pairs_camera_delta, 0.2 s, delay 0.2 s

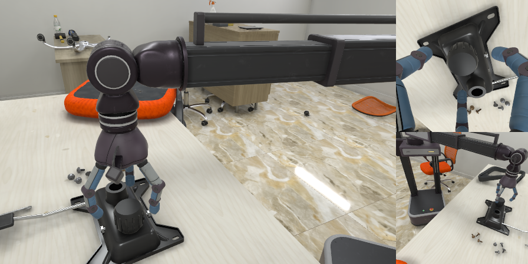R -132 124 517, -3 90 44, -93 -19 33, 95, tips 0 -56 147, 48 28 147, -48 28 147. Camera 452, 3 -89 -45

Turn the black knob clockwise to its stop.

position x=+1 y=-43 z=-21 grip=+1 thumb thumb_x=+0 thumb_y=+0 thumb_z=+0 index index_x=+0 index_y=+0 index_z=+0 middle middle_x=+0 middle_y=+0 middle_z=+0
